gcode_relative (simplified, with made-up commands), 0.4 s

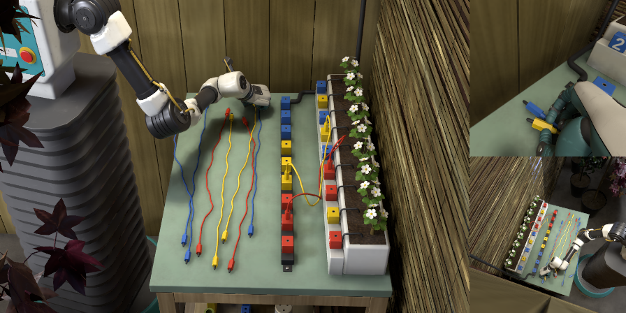R 434 -456 7, 34 27 -90, 62 -79 0, 1, tips 17 34 108, 18 57 108, 7 44 68, -10 40 60, -21 40 54. Base. Camera -1200 -974 1242, 71 26 -65, 31 -95 -4

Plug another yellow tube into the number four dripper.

G91 G1 X-15.2 Y-12.5 Z33.4 A0.0 B0.0 C0.0 S0.1
M100 (thumb) 0.0 1.5 -1.0
M100 (middle) 0.1 0.0 -3.4
M100 (ring) 0.1 1.0 -1.5
M100 (little) -1.0 0.7 -3.1
